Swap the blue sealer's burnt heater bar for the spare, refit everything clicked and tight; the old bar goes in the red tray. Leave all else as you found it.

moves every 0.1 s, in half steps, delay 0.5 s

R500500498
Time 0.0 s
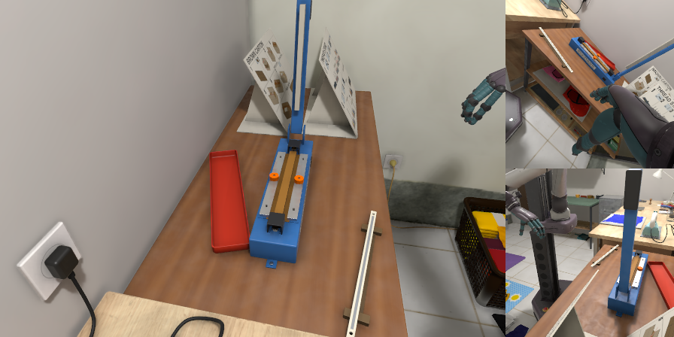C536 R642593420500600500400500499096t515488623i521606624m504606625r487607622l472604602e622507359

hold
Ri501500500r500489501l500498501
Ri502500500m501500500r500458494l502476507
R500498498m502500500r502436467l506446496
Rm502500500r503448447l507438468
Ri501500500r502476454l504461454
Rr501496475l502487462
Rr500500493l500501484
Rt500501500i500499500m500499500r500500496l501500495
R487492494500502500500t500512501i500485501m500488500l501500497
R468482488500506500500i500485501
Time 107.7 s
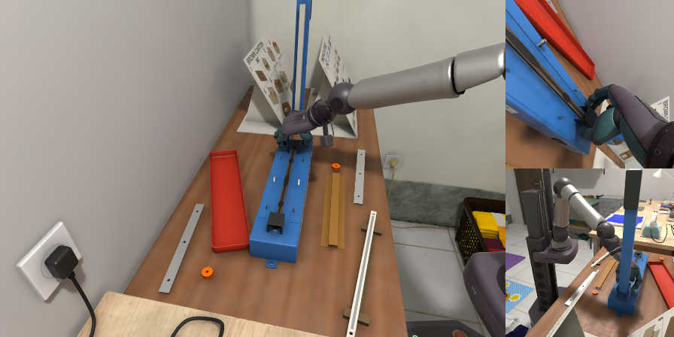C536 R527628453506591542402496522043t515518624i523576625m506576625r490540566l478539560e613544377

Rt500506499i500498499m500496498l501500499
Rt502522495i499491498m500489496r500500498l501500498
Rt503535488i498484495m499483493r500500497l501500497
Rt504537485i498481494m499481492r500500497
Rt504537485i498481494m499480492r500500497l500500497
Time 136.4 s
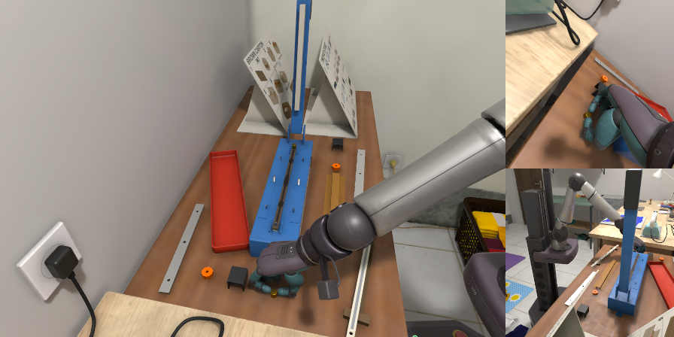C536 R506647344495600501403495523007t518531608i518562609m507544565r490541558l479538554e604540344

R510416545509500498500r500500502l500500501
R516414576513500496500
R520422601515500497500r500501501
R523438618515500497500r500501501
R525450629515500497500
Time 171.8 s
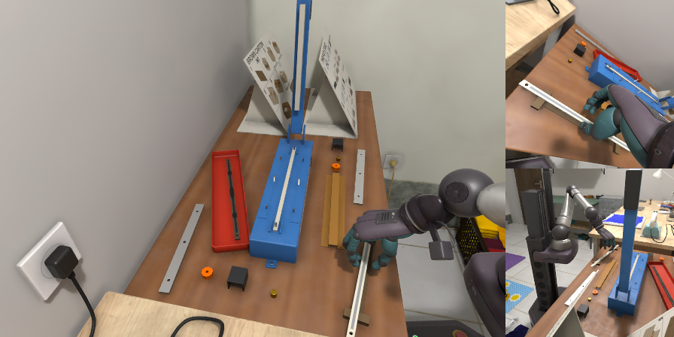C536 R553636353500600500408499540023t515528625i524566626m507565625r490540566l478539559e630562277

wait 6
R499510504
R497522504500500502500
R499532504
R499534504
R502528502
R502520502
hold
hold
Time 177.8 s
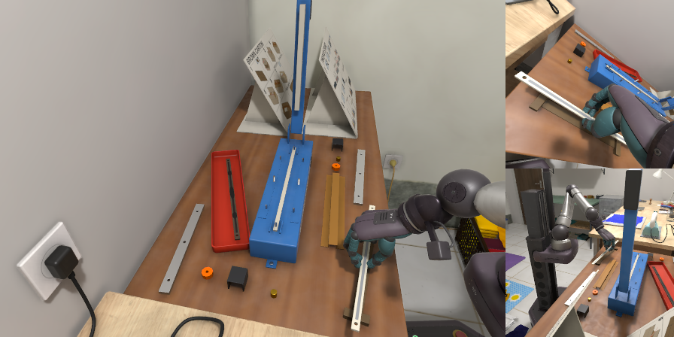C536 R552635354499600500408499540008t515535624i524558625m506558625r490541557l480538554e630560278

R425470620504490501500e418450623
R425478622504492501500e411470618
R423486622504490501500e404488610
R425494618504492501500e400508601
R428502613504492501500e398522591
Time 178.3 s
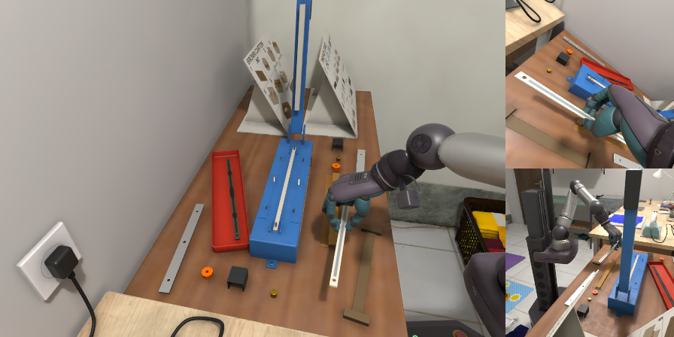C536 R542623370500600502406500535008t515535624i524558625m506558625r490541557l480538554e619552290

R437510600502494500500e406530580
R448518586502494502500e420532569
R462526560
R479532537
R491526517
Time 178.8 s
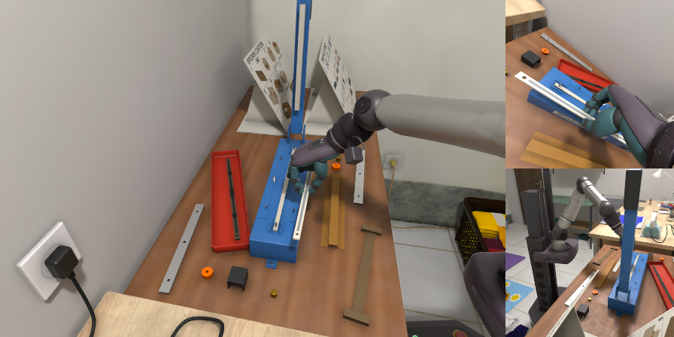C536 R526619395501600504404499529008t515535624i524558625m506558625r490541557l480538554e600546314

hold
hold
hold
hold
hold
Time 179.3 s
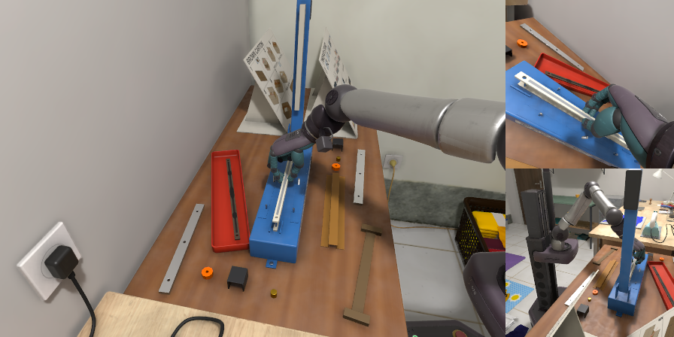C536 R517624410500600505403499526008t515535624i524558625m506558625r490541557l480538554e585551327

hold
R502498498
R504498499
hold
hold
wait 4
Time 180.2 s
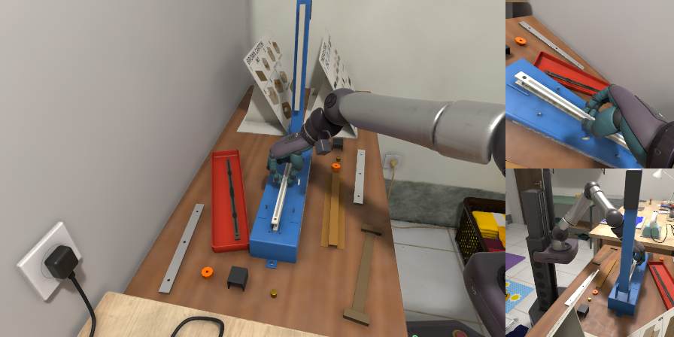C536 R516625410500600505403498526008t515535624i524558625m506558625r490541557l480538554e584552328

R502500500
R502502500
R502506500
R502510500
R502512500
R502514500
R502514500
R502514500
R502512500
R502510500
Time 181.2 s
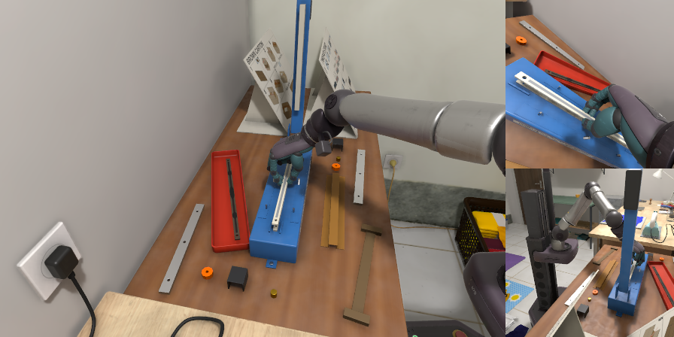C536 R517626410500600505403498526008t515535624i524558625m506558625r490541557l480538554e584552328

hold
hold
Rt503523491i498488495m499489495l499500500
Rt501510497i499495498m500495498l499500500
Rt500499500i500501500m500501500l501500500
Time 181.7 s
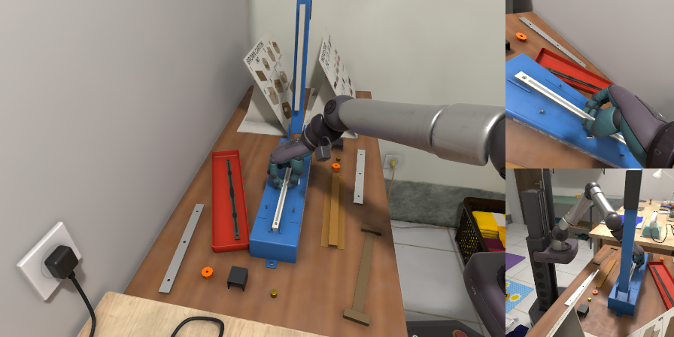C536 R517629410500600505403498526008t515535624i524558625m506558625r490541557l480538554e583552329

Rt500497500i500503500m500503500l501500500
Rt500496500i500503500m500503500
hold
Rt500497500i500502500
hold
Rt500497500
Ri500502500
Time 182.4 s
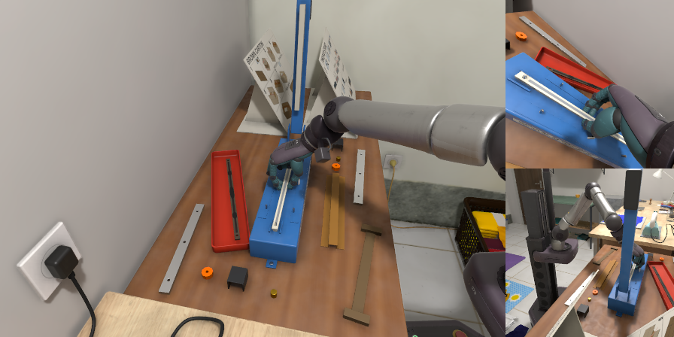C536 R517630410500600505403498526012t515534624i524560625m506561626r490541557l479538554e583552329

Rt500497501
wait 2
R502486500
R504470503t501497501i500499501
R516456513504500499500t501499500i500499500r500500502l501500501e511492496
R528454524506498499500t500501500r500498503l500501503e514490499
R541462534509498498500t500502500r500499506l500500503
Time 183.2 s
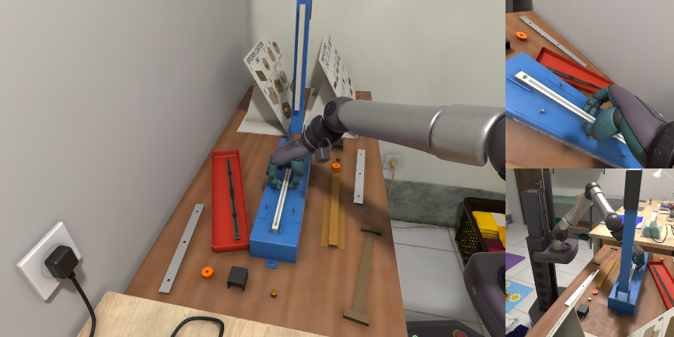C536 R517630410500600505403498526017t515531624i524563625m507562626r490541557l479538554e583552329

R542472536508500499500r500500504
R533484529506500499500t500501500r500500502l501500502
Rr500500502
Rr500500502l500501501
Rr500500502l500501501
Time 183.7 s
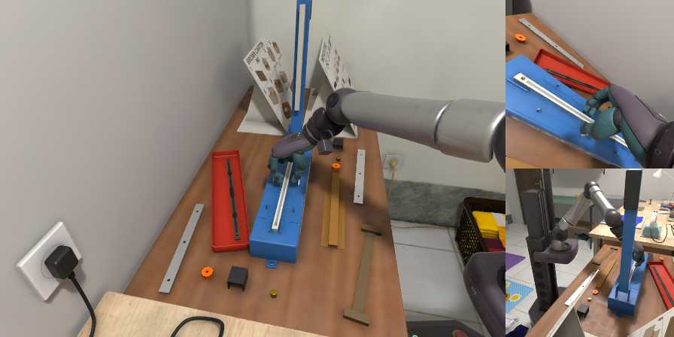C536 R519624412500600507403499525018t515529625i524562625m507562626r490541559l479538555e585551328

Rr500500502
Rl500500501
Rt500499500i500503501m500500499l500500501
Rt499490502i499513503m499492493
Rt500475502i498528502m499481476
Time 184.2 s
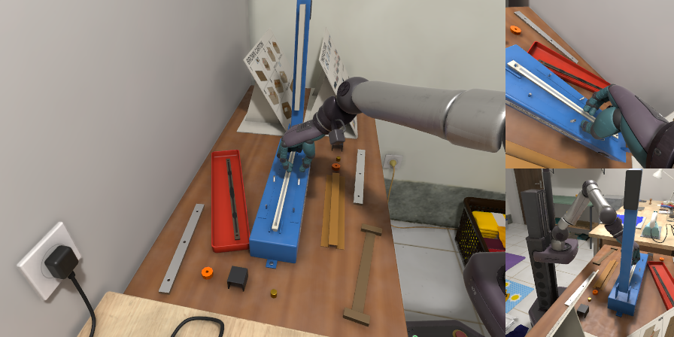C536 R524621417501599511403498525016t515531625i524562625m507562626r490540564l479538558e587550330

Rt500464500i495536499m499483461
Rt500466497i495531496m501489461
Ri493517496m501499473
Rt500490497
hold
Rm500500498
R510500510502500500500t500515501i500489501
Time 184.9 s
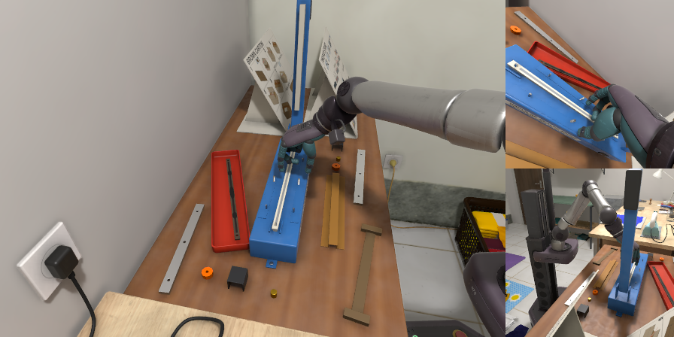C536 R524621417501599511403498525042t515509627i522588628m505544602r490540566l479539559e587550330

R526500527506500499500t500517499
R548500550511500498500t500516497i500487500
R572502570517498497500t500511491i500487489e507490530
R590508586519498497500t501512484i500486484e509490538
R599512593521498498500t501511486i501489484e510490547
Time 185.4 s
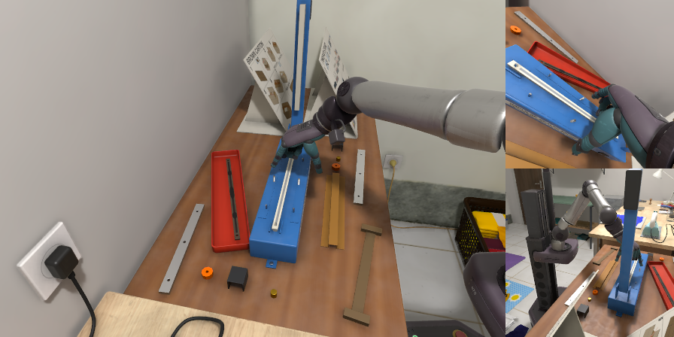C536 R524621417501599511403498525072t515488623i515605624m506543575r490540566l479539559e587550330

R602520596521498498500t501511491i501490492e509492552
R602528598523498496500t501510497i502490497
R598538597523498496500t501512499i501489499
R590550596521498496500t500502499i500498499
R579558590521498498500t501508497i502491496m500500498r500501498l500501498e484518574
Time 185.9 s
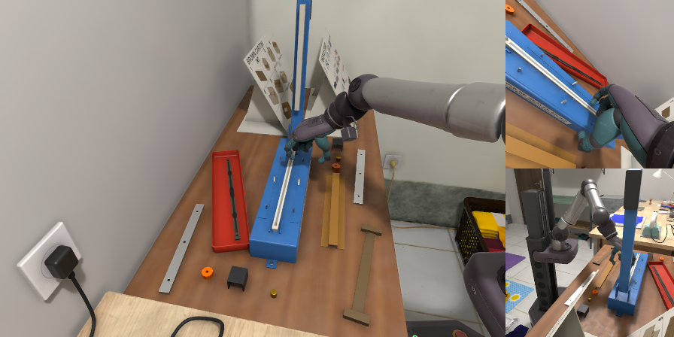C536 R534621427502598519403497524037t516511616i515582616m506543574r490540566l479539559e588548334

R562566581519498497500t501502500i501496500m500501500r500500501l500501500
R545566565515498497500t500502499i501491498m500500499r499500500l500500499
R528562548t501512496i503484494m500500498r500500498l501500498
R517546530t499500500i500499500m500500501r500500501l500500501
R508526514502500500500t501510497i500494498m500500499r500500499l500500499
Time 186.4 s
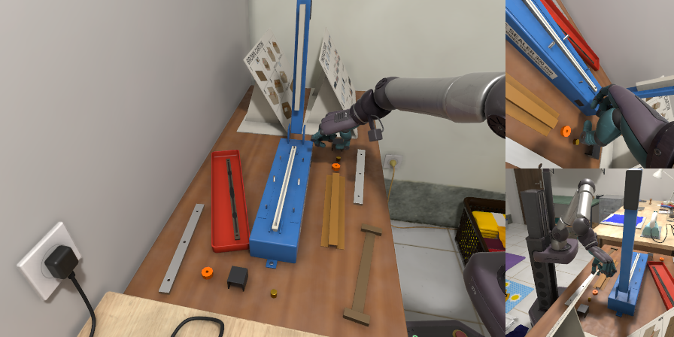C536 R554628448504594534403496522014t517527606i517568607m506543574r490540566l479539559e589547347

R503510505t500494503i497511505m500500502r500500502l500500502
Ri498507503
hold
hold
hold
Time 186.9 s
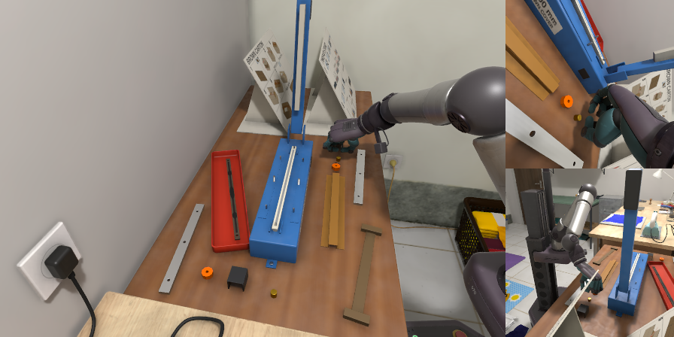C536 R563641461505591542402496520000t518535603i521554603m506543572r490540564l479539558e584553360

hold
hold
R504508499
R504518499502500502500
R504524499
R502524498
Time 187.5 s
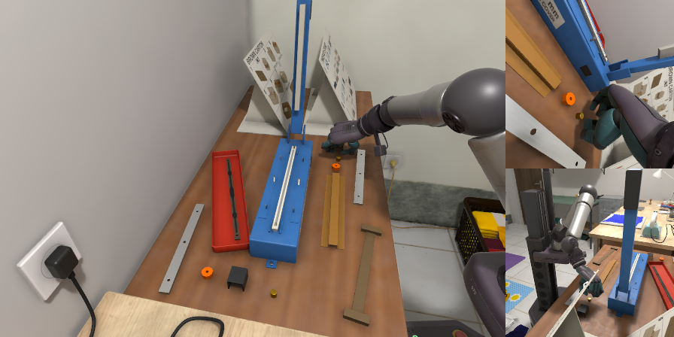C536 R563642462505591542402496520009t518530606i518564607m506543574r490540566l479539559e584553361

R502520498500500500500
R502514498
hold
hold
hold
Rt500505500i501495500
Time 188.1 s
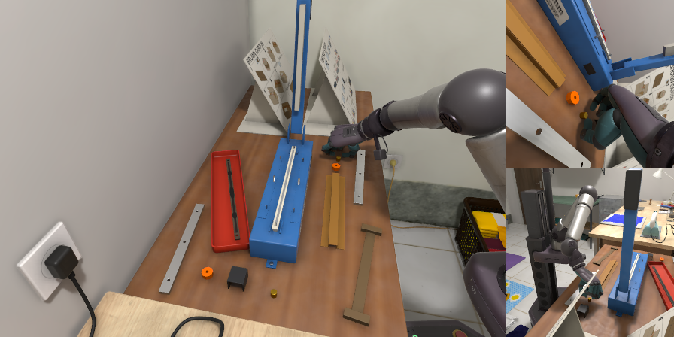C536 R564645462504590543402495520009t518530606i518564607m506543574r490540566l479539559e583554362

hold
hold
Ri500495500
Ri500495500
Rt500500499i500498499r500500499
Rt501504497i501496497m500500497r500500497l500500497
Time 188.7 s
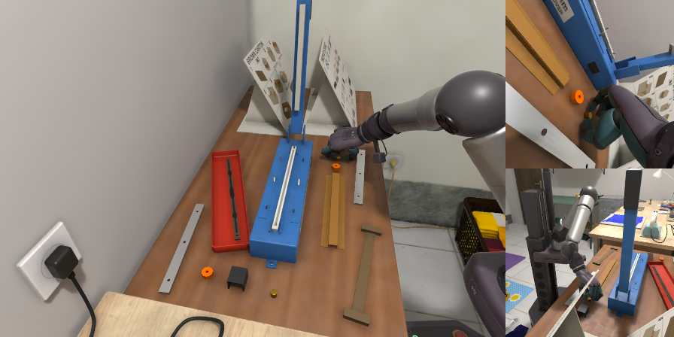C536 R564647462504590543402495521008t518530606i518563608m506543574r490540566l479539559e583555363

Rt501508495i502493495l501500497
Rt501507496i501494496m500500497r500500497
Rt500509496i501491496m500500497r500500497l501501498
Rm500500497l501500498
Rm500500497r500500497l500500498
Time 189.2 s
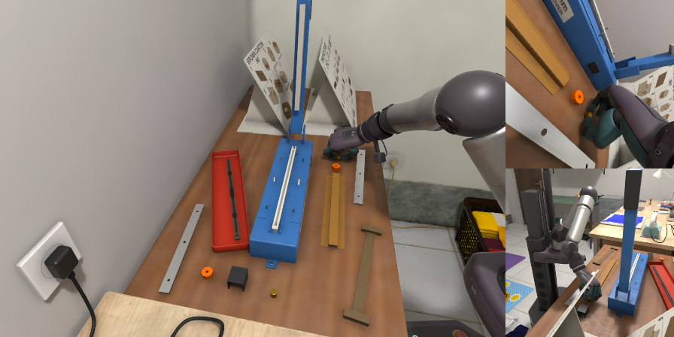C536 R564647462504590543402495521002t518533607i518558608m506543574r490540566l479539559e583555363

Rt501509496m500500497r500500497l500500498
hold
Ri502491495m500500497r500501497l500501498
R502488498
R502470498
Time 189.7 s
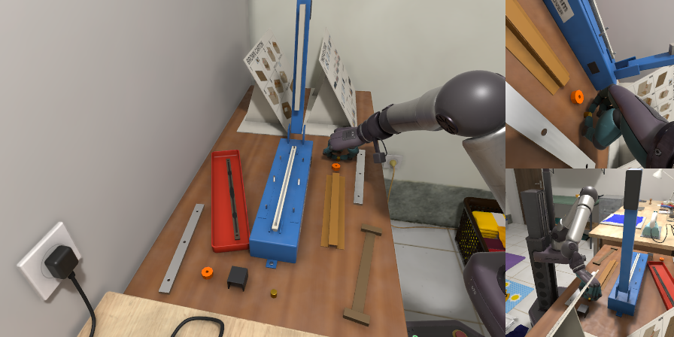C536 R564647462504590543402495521001t518534606i518557608m506544569r490540561l479540555e583555363

R497442493m500501498r499501499l500501499e513480472
R490416486e520472457
R475404471e525466440
R462402454m500501499r500501499l500501499e530466428
R442412440
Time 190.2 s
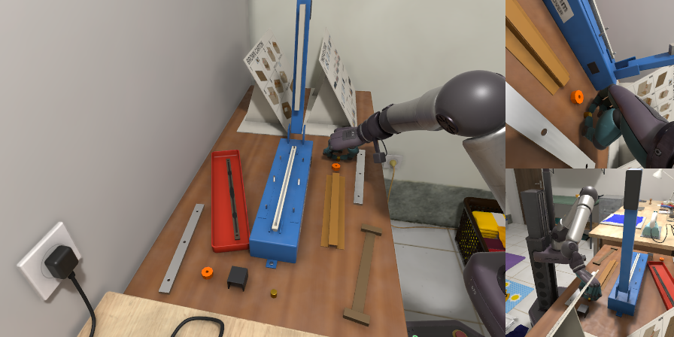C536 R564647462504590542402495521001t518534606i519557608m506544565r490541558l479541553e583555363

R427428434
R410448437
R398468449e479514447
R393484472e456530472
R396502501e441544501
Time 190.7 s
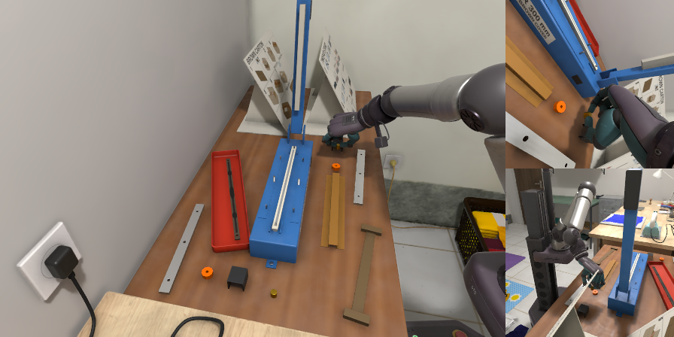C536 R560632458504590543402495520002t518534606i519557608m506545563r490542557l478542552e587549354

R411510528e438548527
R432516546
R456518549
R477522536
R490520523
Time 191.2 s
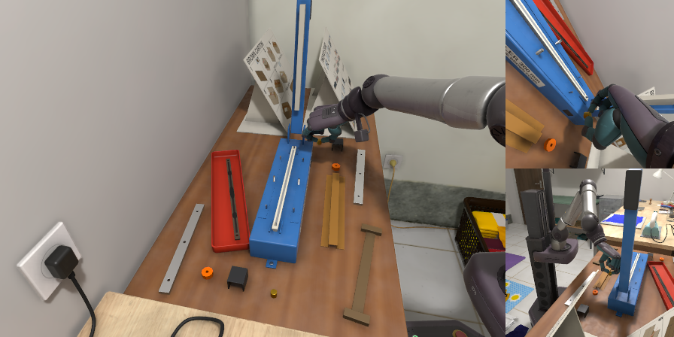C536 R542621447505590543402495521002t518534606i519557608m506545563r490542556l478542551e587549341

hold
hold
hold
hold
hold
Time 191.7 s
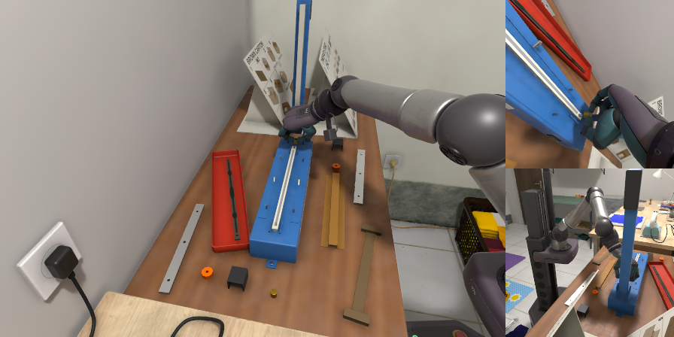C536 R528625454505590542402496521002t518534606i519557608m506545563r490542556l478542551e576557347

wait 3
R502500500
R502504500
R502510500
R502512500
R502514500
R502512500
R502510498
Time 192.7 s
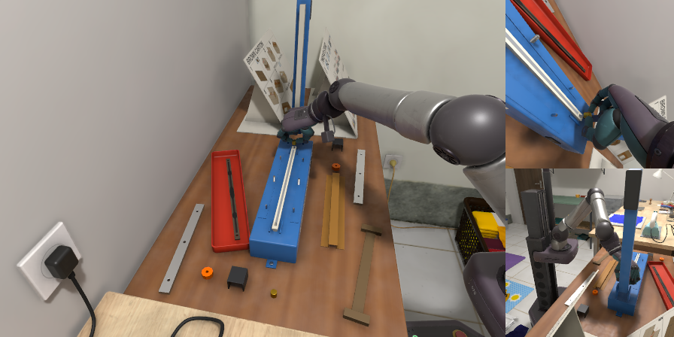C536 R527626456504590543402495521002t518534606i519557608m506545563r490542556l478542551e576558349

hold
hold
hold
R500500498
R500504498t503515492i503485490m500499501r500501501l501499501
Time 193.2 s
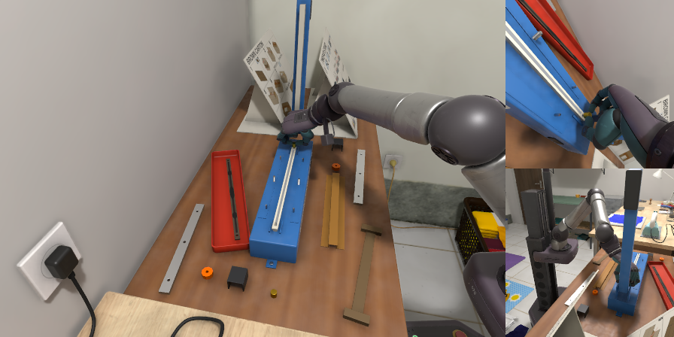C536 R527629456504590543402495521002t518534606i519557608m506545563r490542556l478542551e575559349

R500510498t504523485i505479483
R500518498t504525484i505477482r500501500
R500524498l500500499
R500530498t504525484m500501499
R500530498
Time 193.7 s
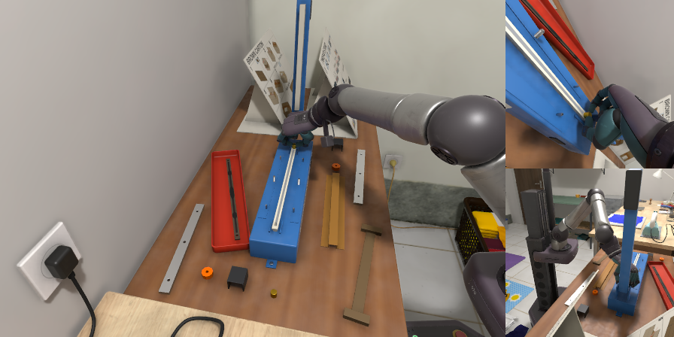C536 R527630456504590543402495521002t517534606i519557608m506545563r490542556l478542551e575559350

Rt504525483
hold
hold
R500514498e492508499
R500500498e494506497
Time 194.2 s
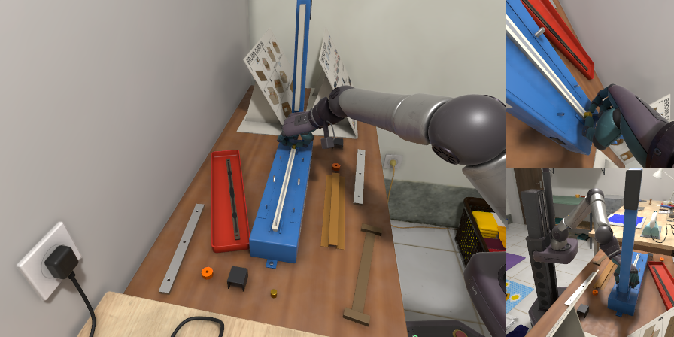C536 R527630456504590543402494521002t517535606i519557608m506545563r490543556l478542551e575559350

R500492498
R500488498
hold
R502488498
hold
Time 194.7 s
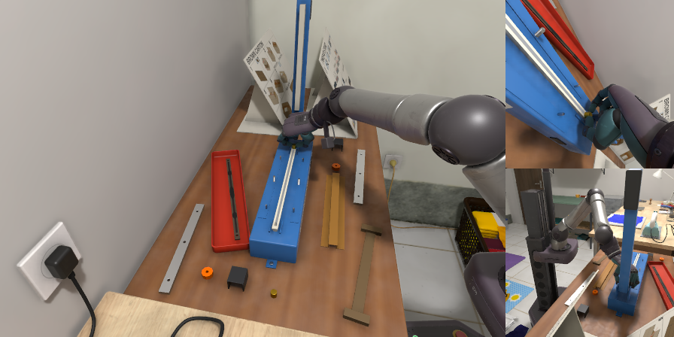C536 R527630456504590543402494521002t517535606i519558608m506545563r490543556l478542551e575559350

hold
R502492500t503521486i504481486
R502494500t501508496i501493496
Rt500499500i500501500
Rt500497500i500503500
R502498498t500495500i500506499
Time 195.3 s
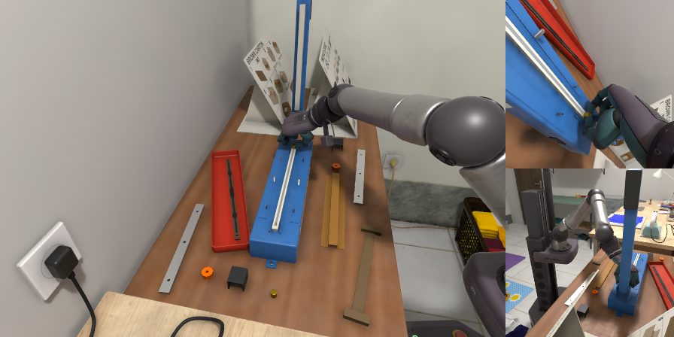C536 R527630456505591542402495520001t517535607i519557609m506545563r490543556l478542551e575559350

Rt500494499i499508499m500499505r500498503l500499504
Rt500497499m500498507r500499503l500499503
Ri499503500m500499508r500498507l501498506
Rt500501500m500499507r500500504l500500503
R500496498r500500504l500500503
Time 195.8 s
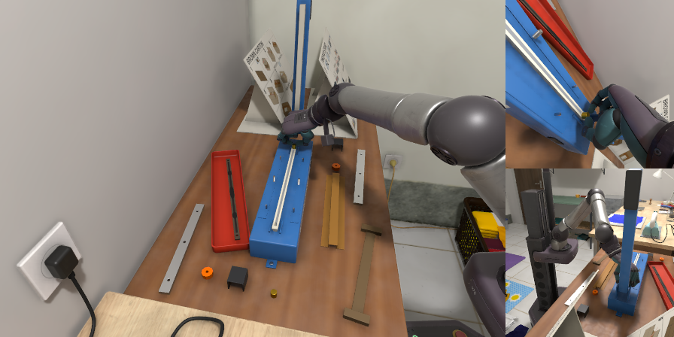C536 R527629456504590543402495521004t517533607i519558609m506545563r490543556l478542551e575559350

R500482490498500500500m500500503r500500502l500500502
R496468475496500501500i500499500r500500502
R491464441493500503500
R483470405489500502500r500500502l501500501e523474433
R479480380487500504500r500499501e527474418
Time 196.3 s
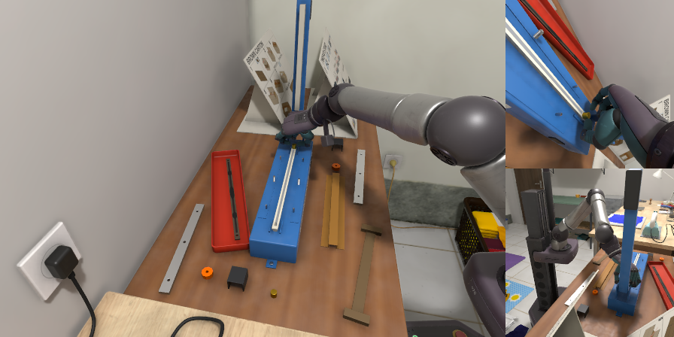C536 R527629456504590543402495521010t518529606i518565608m506543572r490541562l478540556e575559350

R478486368485500503500r500499501e532476412
R478492366485500503500l500499501e538478415
R476494365483500503500e540482418
R476498365483500503500e539486422
R476502363483500503500e540490424
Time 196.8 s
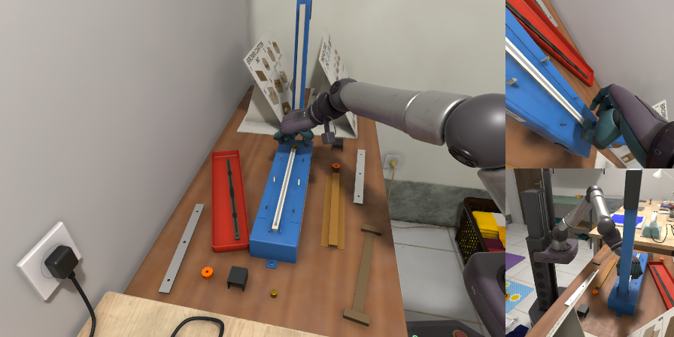C536 R525624445503592539402495521009t518530606i518564608m506543574r490541565l479540559e578556344

R476504363483500503500e540492426
R478506364485500503500e540496428
R476506365485500503500e539500432
R476510365483500503500e539504434
R476514365483500503500e536508437
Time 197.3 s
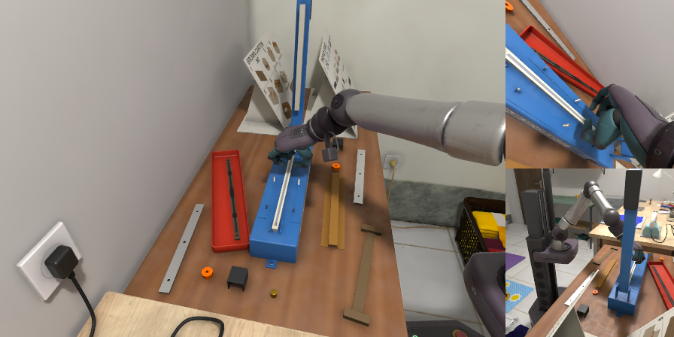C536 R520623417501596528402494521009t518530606i518564608m506543574r490540566l479539560e585551326

R476516365483500503500e534510439
R478520366485500503500e531514441
R478524368485500503500e529516444
R479532372483500503500e526518450
R480540378485498503500e521518455
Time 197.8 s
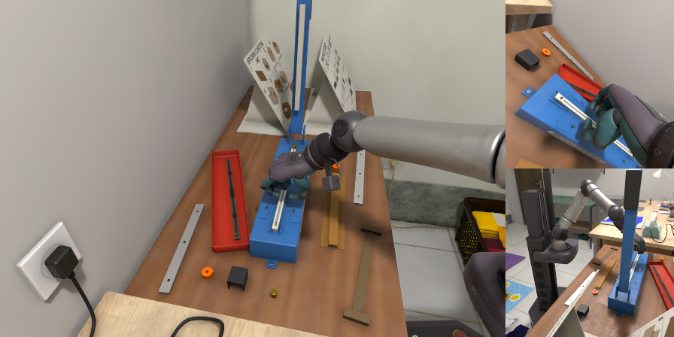C536 R514624388498598518403494522009t518530606i518564608m506543574r490540566l479539560e594550311

R481548393487498504500e513520462
R486554412489500502500
R491558441
R496554467
R498538487
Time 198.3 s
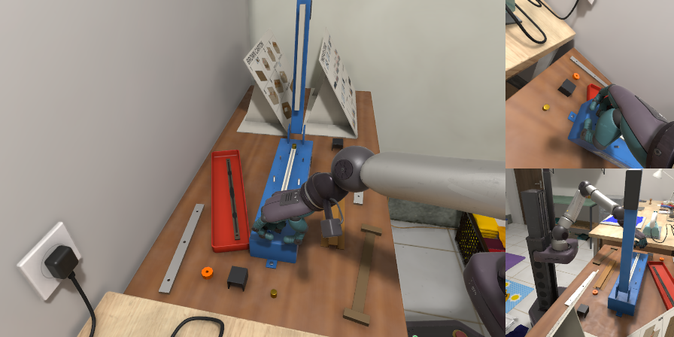C536 R509630360496600507403495523009t518530606i518564608m506543574r490540566l479539560e601553298

R501520496
hold
hold
hold
hold
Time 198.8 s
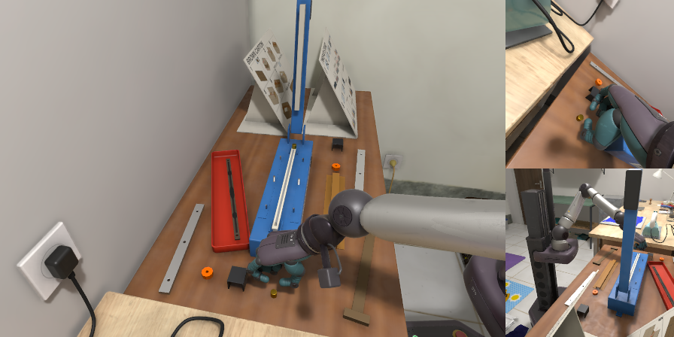C536 R506641345495600501403495523009t518530606i518564608m506543574r490540566l479539560e602557292

hold
R502498502
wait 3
R502498502
hold
hold
R500508502
R500516502
R500524502
R500524502
R502520502
R502514500
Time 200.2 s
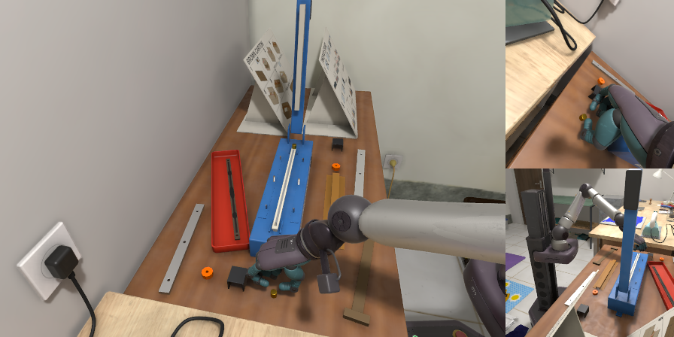C536 R506643344495600501403495523009t518530606i518564608m506543574r490540566l479539560e601557293

hold
hold
hold
hold
Rt500505500i501495500
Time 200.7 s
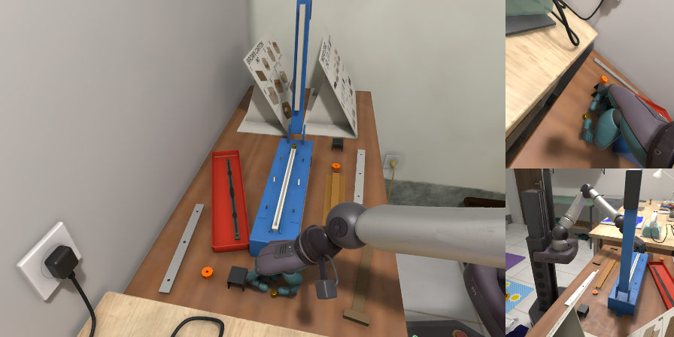C536 R505647344495600501403495523009t518530606i518564608m506543574r490540566l479539560e599558293

hold
Ri501494500
Ri500494500
Ri500497500
Rt500500499i500497498l500500499
Rt501504497i501495496m500500497r500500497l501500498
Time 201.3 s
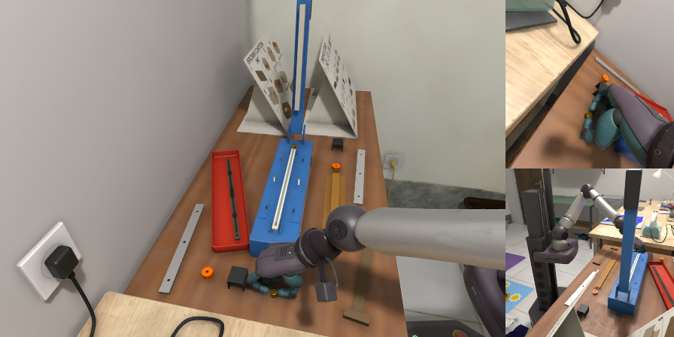C536 R505648344495600501403495523006t517532606i518562608m506543574r490540566l479539560e599558294

Rt501507495i502492494l501500497
Ri501493496m500500497r500500497
Rt501509496i502491496m500500497r500500497l501501497
Rt500509496m500500497r500500497
Ri502490495m500500497r500500497l501501498
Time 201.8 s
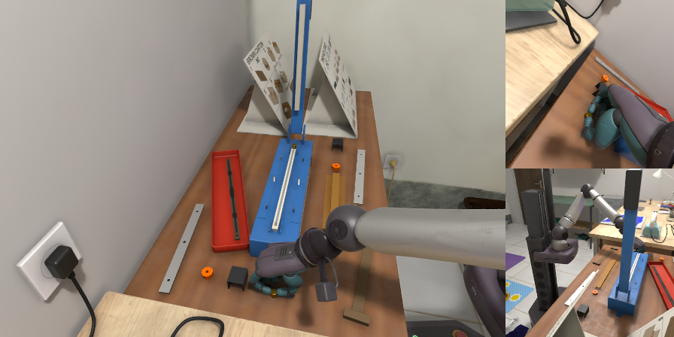C536 R505648344495600501403495523002t517533606i518557608m506543574r490540566l478539559e599558294

Rm500500497r500500497l500500498
hold
R502496502m500500497r500501497l500500498
R502476502e509498496
R501448506e518494493
